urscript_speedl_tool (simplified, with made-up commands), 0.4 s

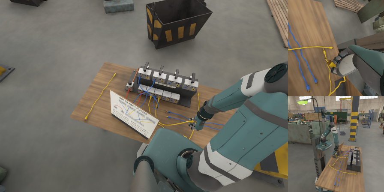R 327 749 180, -21 90 39, 6 41 -91, 8, tips 15 34 124, 22 59 125, 4 56 125. Base. Head 34 63. Camera 1812, 0 89 45, 100 0 0

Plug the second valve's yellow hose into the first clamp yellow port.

speedl(in_tool([0.000, 0.000, 0.000, 0.00, 0.00, 0.00]), a=5)
rq_move(255)
set_thumb([0.000, 0.000, 0.000])
set_index([0.000, 0.000, 0.000])
set_middle([0.000, 0.000, 0.000])
set_base([0.115, 0.011, 0.481])
set_head([0.00, 0.00])
